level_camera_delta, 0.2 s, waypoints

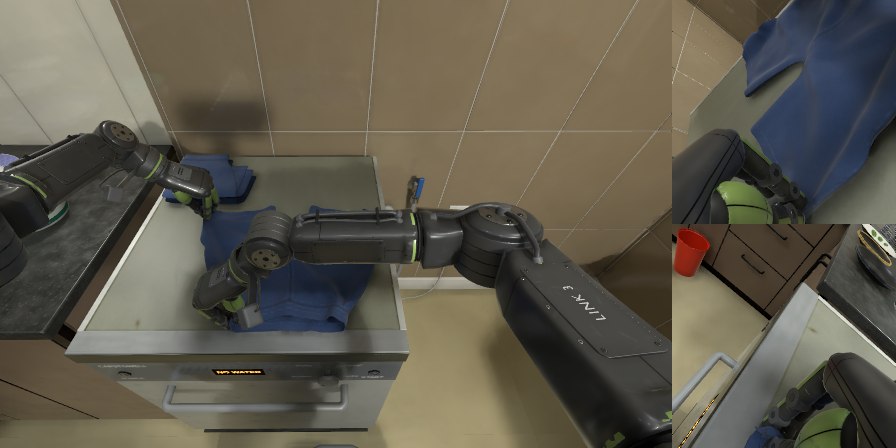R -192 512 254, 1 100 0, -100 1 -4, 0, tips 15 36 126, 25 49 125, 7 49 127, -9 40 58, -21 39 53. L -305 490 509, -1 99 14, -100 1 -8, 0, tips 16 -40 126, 25 -49 125, 8 -49 126, -10 -43 56, -22 -41 51. Base. Head 0 46. Camera 530, 0 72 69, 100 0 0

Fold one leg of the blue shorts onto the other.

R501503499500500500501t503529489i495488496m498486492r500501498l500500499 L500500500t501474490i495511495m497511494r500501500l501500501 B500500500
